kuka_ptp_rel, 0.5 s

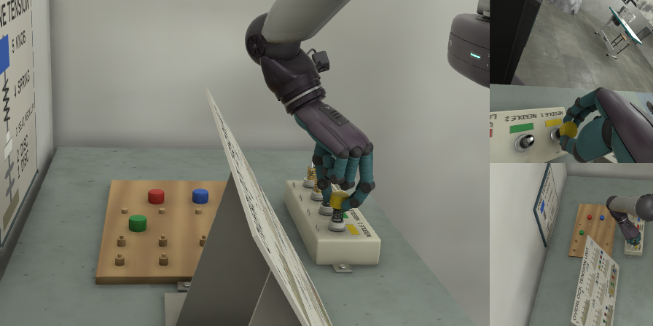R joints -52 74 -50 109 -104 -84 -12, 331 120 77, 0 -1 -100, -84 55 0, 16, tips 15 31 124, 23 62 125, 5 62 125, -10 40 62, -21 39 56. Torso joints 842. Base. Camera 511 1062 423, -4 -95 -30, -100 3 5

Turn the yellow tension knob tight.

PTP_REL {A1 5.99, A2 -4.94, A3 7.70, A4 18.46, A5 36.72, A6 7.68, A7 20.69}
GRIP(0.8)
SET_ring({ring_x 0.1, ring_y 0.3, ring_z -3.1})
SET_little({little_x -0.9, little_y 1.3, little_z -3.6})
